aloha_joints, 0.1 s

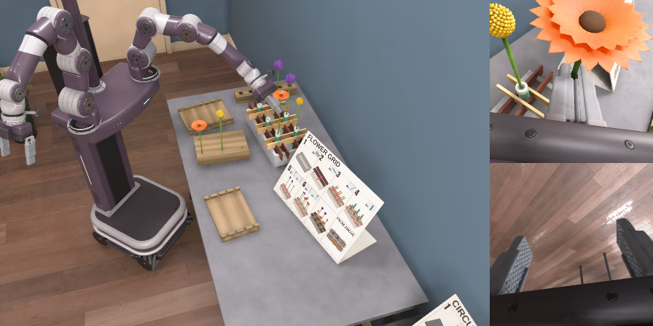R joints 82 -19 17 120 0 41 0, 103 -498 395, 5 -35 -94, 99 14 0, 94. L joints 19 23 58 51 -75 -28 -123, 674 288 264, 84 -20 -50, -22 -97 1, 5. Torso joints 709. Base. Camera 1264 -1018 1442, -35 60 -72, 87 50 0
[0.325, 0.398, 1.006, 0.897, -1.317, -0.491, -2.146, 0.05, 1.435, -0.323, 0.292, 2.101, -0.001, 0.711, -0.002, 1.00, 0.709, 0.000, 0.000, 0.000]

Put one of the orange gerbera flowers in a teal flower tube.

[0.324, 0.428, 1.041, 0.854, -1.273, -0.497, -2.194, 0.06, 1.434, -0.323, 0.292, 2.101, -0.002, 0.711, 0.000, 1.00, 0.709, 0.000, 0.000, 0.000]
